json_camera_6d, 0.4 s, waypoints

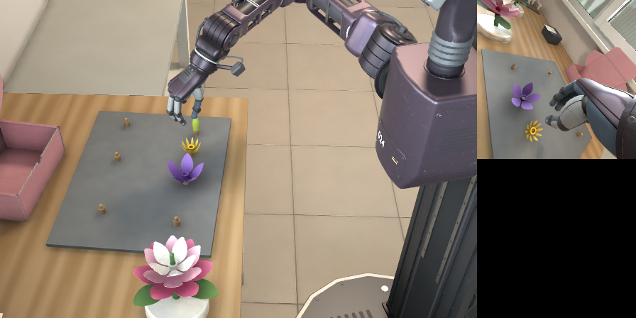R -110 -93 1363, 0 73 68, -85 36 -38, 16, tips 13 25 105, 20 54 106, 5 54 105, -8 34 56, -18 33 50. Base. Camera 1003, 0 -73 -68
{"arm": {"position": [-0.110, -0.093, 1.363], "rotation": [0.524, 0.578, -0.626, -0.852, 0.358, -0.382], "gripper": 0.016, "thumb": [0.013, 0.025, 0.105], "index": [0.020, 0.054, 0.106], "middle": [0.005, 0.054, 0.105], "ring": [-0.008, 0.034, 0.056], "little": [-0.018, 0.033, 0.050]}, "base": [0.000, 0.000, 0.000]}

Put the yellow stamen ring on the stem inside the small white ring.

{"arm": {"position": [-0.110, -0.070, 1.415], "rotation": [0.518, 0.581, -0.628, -0.855, 0.353, -0.379], "gripper": 0.016, "thumb": [0.013, 0.025, 0.105], "index": [0.020, 0.054, 0.105], "middle": [0.005, 0.053, 0.105], "ring": [-0.008, 0.034, 0.055], "little": [-0.018, 0.033, 0.050]}, "base": [0.000, 0.000, 0.000]}
